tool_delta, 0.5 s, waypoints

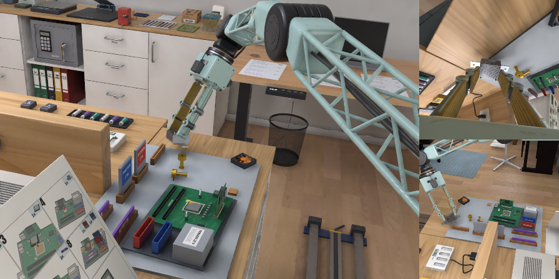R -50 601 1262, -44 82 -38, 44 -17 -88, 55. Base. Camera 682, 3 45 89, 100 -7 0

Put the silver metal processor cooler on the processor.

R474547482509503511491 B500500500
